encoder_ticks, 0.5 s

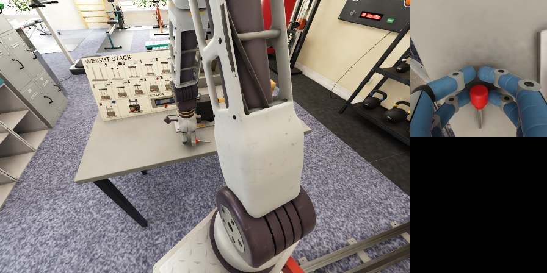R joints 16 26 131 -1 24 21, 689 -113 819, -1 0 -100, 81 -59 -1, 2, tips 18 -11 144, 18 7 143, -18 18 146, -18 -18 146. Torso joints 356. Base. Head -41 46. Camera 292 138 1329, 53 -45 -72, -65 -76 0
2230,2344,3534,2039,2322,2284,2,18,-11,144,18,7,143,-18,18,146,-18,-18,146,356,0,0,2048,1587,2572

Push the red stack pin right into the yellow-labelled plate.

2238,2298,3546,2034,2340,2173,16,18,-16,147,18,16,147,-18,15,147,-18,-14,147,356,0,0,2048,1588,2572
